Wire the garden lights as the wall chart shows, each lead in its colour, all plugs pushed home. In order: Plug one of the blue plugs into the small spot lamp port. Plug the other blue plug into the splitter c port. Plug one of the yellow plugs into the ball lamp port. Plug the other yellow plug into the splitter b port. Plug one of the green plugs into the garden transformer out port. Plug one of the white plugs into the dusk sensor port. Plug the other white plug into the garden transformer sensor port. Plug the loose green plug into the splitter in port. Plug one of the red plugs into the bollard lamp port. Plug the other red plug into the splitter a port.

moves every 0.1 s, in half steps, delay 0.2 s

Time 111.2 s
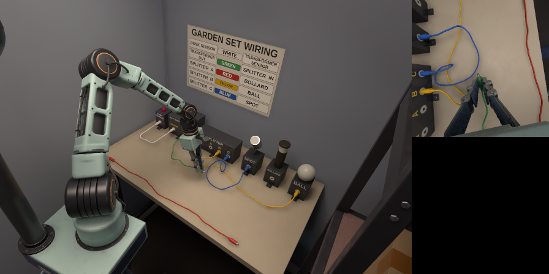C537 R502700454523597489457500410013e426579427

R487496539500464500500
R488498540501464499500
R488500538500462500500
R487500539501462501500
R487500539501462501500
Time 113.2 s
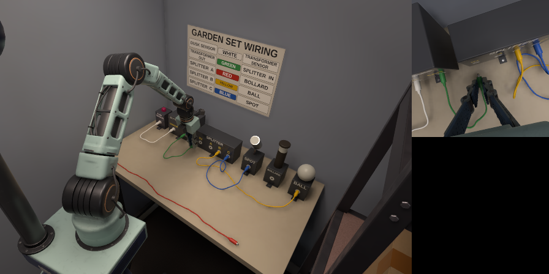C537 R494702497515597520579500439013e446579426

hold
R500500500
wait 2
R507500502499500499500
R512500505
R512502508
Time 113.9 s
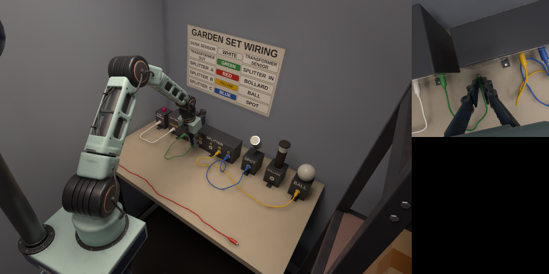C537 R495704499515597521581501441013e447580427

R511502506
R508500506
R507498507
R507500507
R507500507
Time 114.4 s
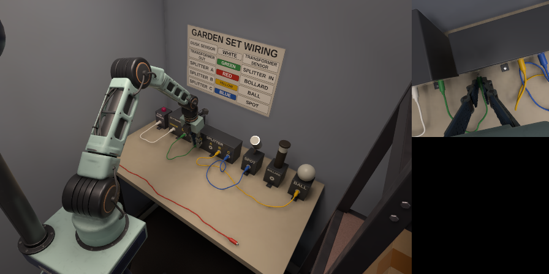C537 R498704500515597520581500441013e448582428

R505498509501500499500
R507498510503500497500
R511496515506500497500
R513494515
R513492515504500496500
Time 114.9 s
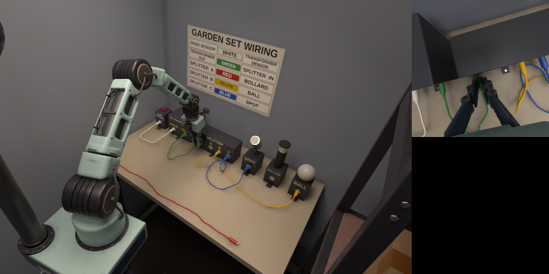C537 R499704502515597520581500441013e449583429

hold
hold
R512492513
R515494516
R513494518
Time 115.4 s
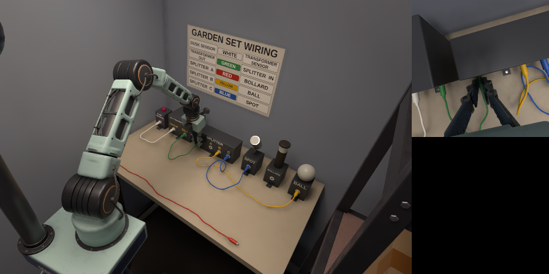C537 R499704503515597521581500441013e450584430

R513494518e494504505
R513494518507500496500
hold
hold
R513494518504500496500
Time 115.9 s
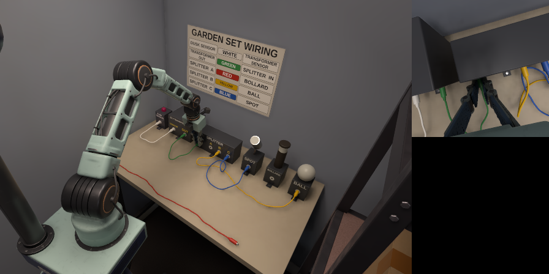C537 R500704504515597521581500441013e449585431

hold
R511496512503500497500
R507498507
R503498503501500499500
R499500499499500501500
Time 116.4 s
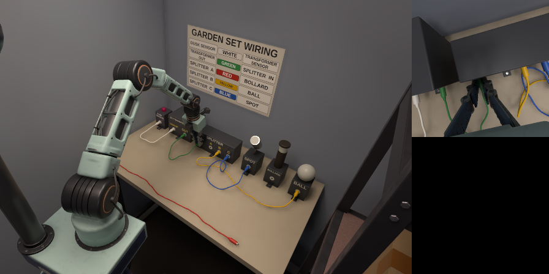C537 R500704504515597521581500441013e449585431

hold
hold
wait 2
R499500496
hold
hold
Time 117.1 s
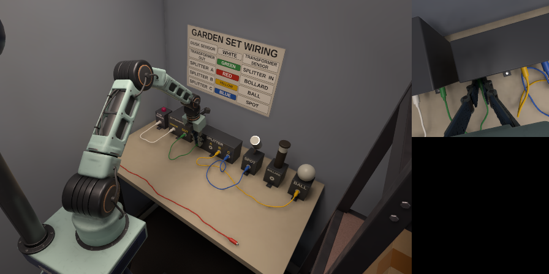C537 R500704504515597521581500441013e449585430

R500500500500500500500
hold
hold
hold
R500500500500500500514
hold
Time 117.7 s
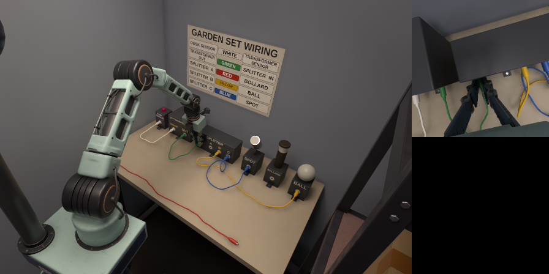C537 R500704504515597521581500441013e449585430

hold
hold
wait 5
R501498501
hold
hold
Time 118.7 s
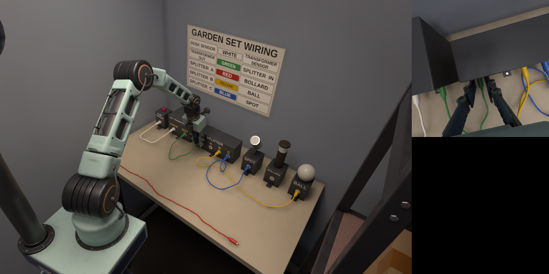C537 R500704504515597521581500441027e449585430

hold
R496494496499502501500
R494484487499504501505
R496472471500510500500
R501464453500518500500
R511470428499526499500
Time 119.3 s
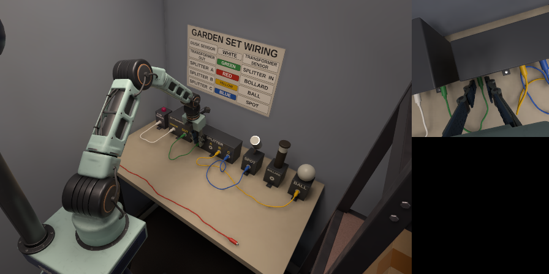C537 R499703502515597520580500440027e449583429

R520482409499532499500
R528494400500536500500
R530500398500538500500
R531504397499538501500
R531504400499536501500
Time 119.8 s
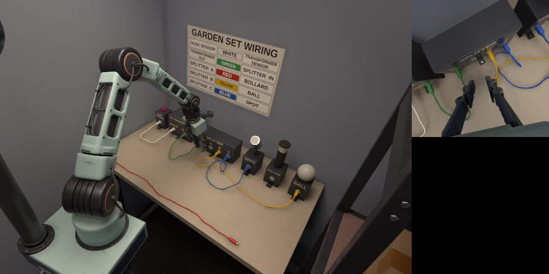C537 R503696482520597516562500422032e444572420

R532504398497536500500
R530502398499536499500
R530502398500538500500
R531502400499538501500
R531504400497536500500
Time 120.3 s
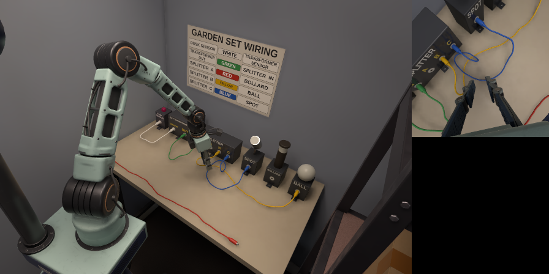C537 R512697454524597508532500405032e444566413

R531504397497536500500
R530502398500536500500
R530502398500536500500
R530502398497536500500
R530504398497538500500
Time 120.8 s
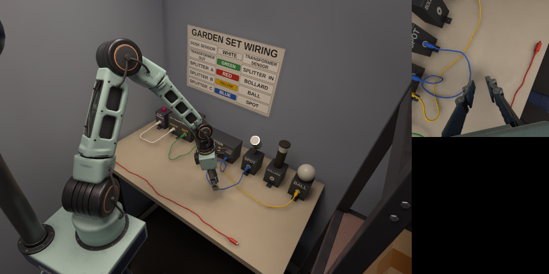C537 R520698426525597500497501400032e448563408

R530504398500538500500
R531502397500536500500e530506495
R528502400497536500500e531510499
R528504405497536500500e536510498
R526502421499530499500
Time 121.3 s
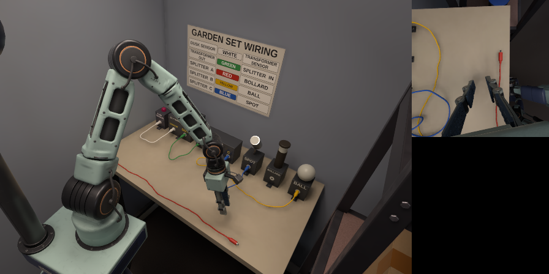C537 R528698398523597491463501407032e455563404

R517502441500524500500
R509500462500516500500
R507500481497506500500
R503500492497502500500
hold
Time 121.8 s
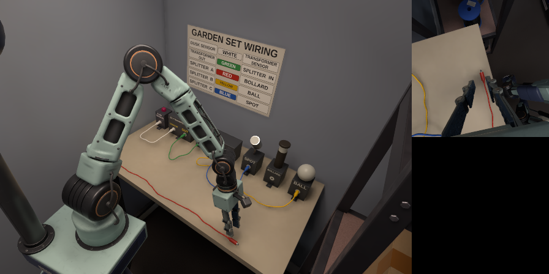C537 R534699379520597485440500420032e463565402

hold
R500508497
R500518497
R500534494
R500546494501498499500
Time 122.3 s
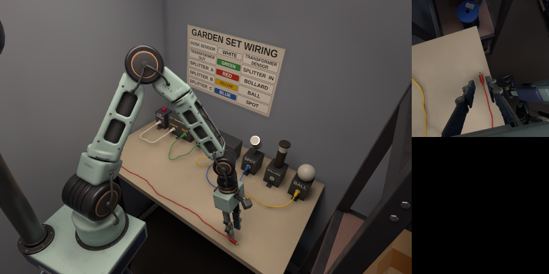C537 R534699377520597484440499420032e464565403

R502546493
R502538496
R500526500
R499516501
hold
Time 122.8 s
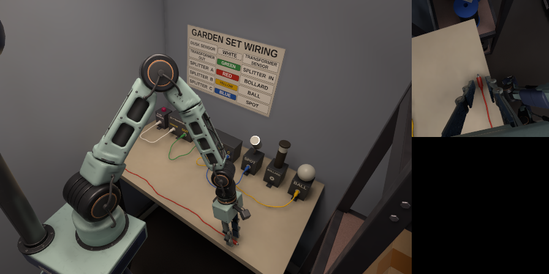C537 R534710376521597484440500420032e473570402

R500502500
hold
hold
R500502500500500500490
R500502500500500500490
R500502500500500500490
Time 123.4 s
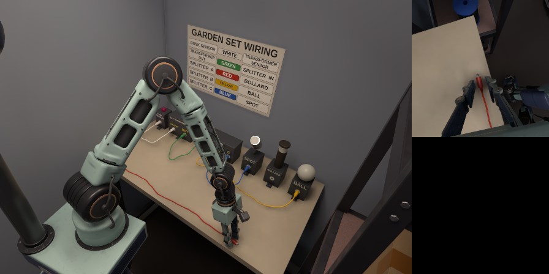C537 R534712376521597485440500420032e475570402

R501502501500500500476
hold
R500500500
hold
hold
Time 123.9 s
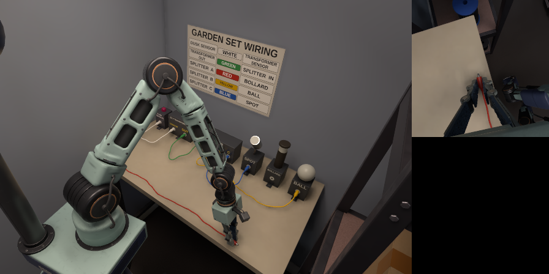C537 R534712376520597484440500420014e475571402

hold
hold
R500490500
R501478501500496500500
R504462504500490500500
R508450509500484500500
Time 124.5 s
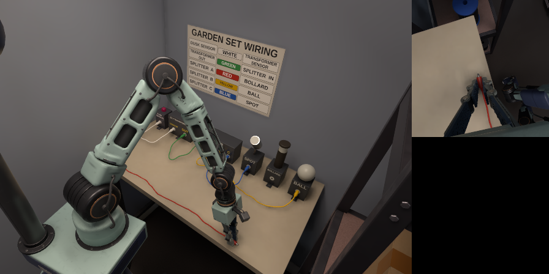C537 R534712376521597485440500420013e475570402

R516452524500474500500
R525462537500466500500
R532474544499464499500
R534484550500462500500
R534492553500462500500
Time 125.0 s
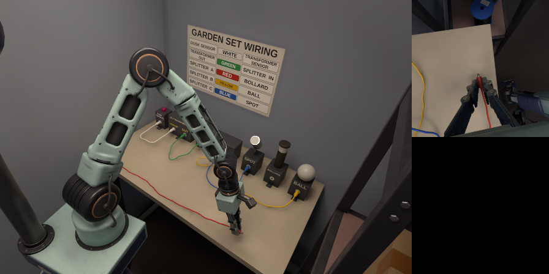C537 R538700381523597489457500410013e467564398

R535498551500464500500
R535500551500462500500
R535500551501462499500
R534500553501462499500
R533500551501464499500
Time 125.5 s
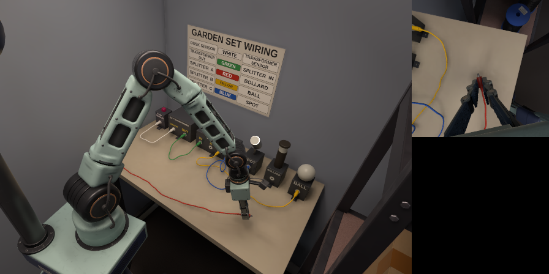C537 R547698395525597497492499400013e471565396

R534502550501464501500
R535502551501462501500
R535500551501462499500
R534500553501462499500
R533500551501464499500
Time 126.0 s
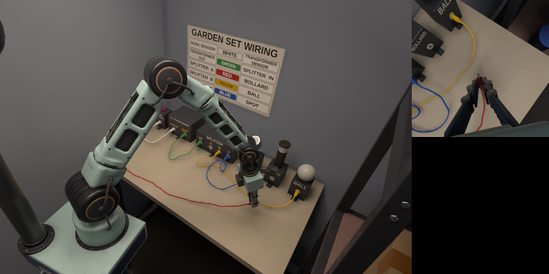C537 R557699410524597507528500404013e479569394

R535502551501464499500
R534504550500464500500
R534506550500462500500
R535508551501462499500
R536510549501466499500
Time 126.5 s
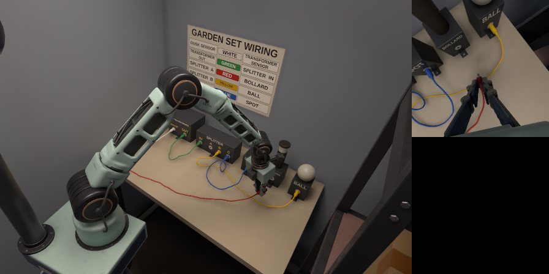C537 R566699424520597515559500420013e488575393

R531516547500474500500
R527518543500482500500
R521514529501490499500
R512508516
hold
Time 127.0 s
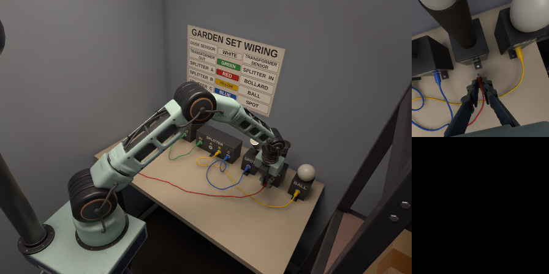C537 R575703437515597520580500439013e497586395

R501502501
hold
hold
hold
R505500503
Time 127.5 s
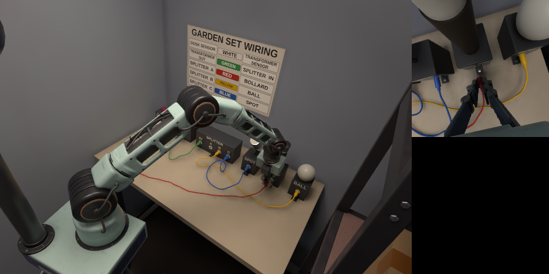C537 R577704439515597521580500441013e499588396

R512500508
R512500508500498500500
R510500508
R507500507
R508500509
R508498509
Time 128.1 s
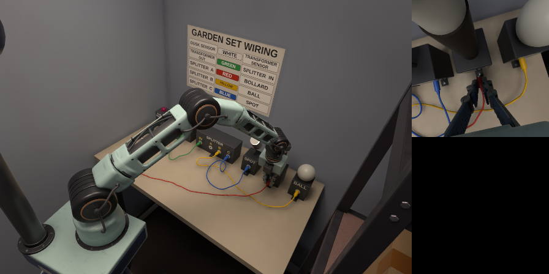C537 R579704441515597521581501441013e500591396

R507500507
R505500509501500499500
R507498510503500497500
R508496515
R509494516504500496500
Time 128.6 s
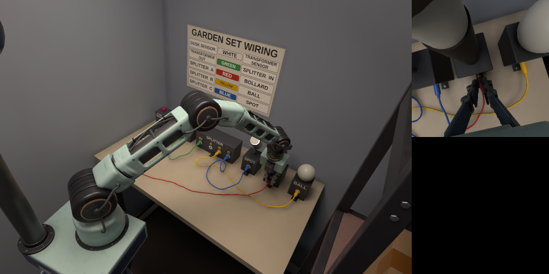C537 R581704443515597521581501441013e501593397

R511494515
hold
hold
R510492518
R513492523506500495500e497504511
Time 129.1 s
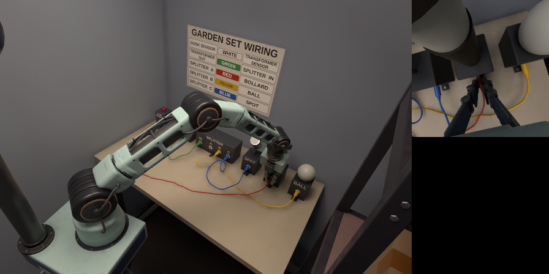C537 R581704444515596522581501441013e501593398

R517492528e497504508
R517490531506500492500
R519490534509500492500
R521490538509498492500
R521490538509498492500
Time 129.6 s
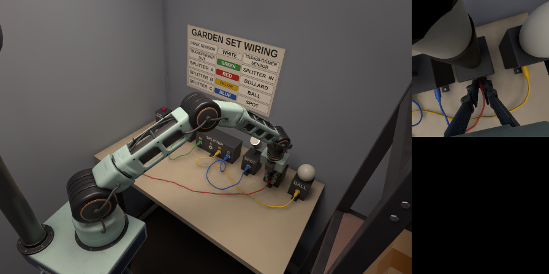C537 R582705445516596522581500441013e501594399

hold
hold
R513494523506500495500
R508496515503500497500
R503498506500500500500
R499500499499500501500
